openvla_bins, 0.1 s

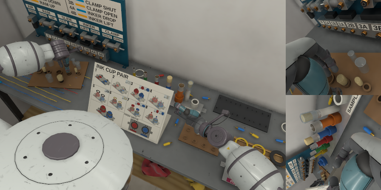R 141 42 1062, -82 -57 10, 4 12 99, 11, tips 24 36 133, 26 80 136, 9 55 93. L -448 -162 1350, 0 61 80, 58 65 -50, 37, tips 21 -29 153, 33 -87 155, 9 -87 154. Base. Camera 1059, 1 -61 -80

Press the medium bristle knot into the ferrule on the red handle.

128 128 128 128 128 128 24 128 128 128 128 128 128 128 128 128 128 128 130 128 128 128 79 128 128 128 128 129 128 128 128 128 128 128 128
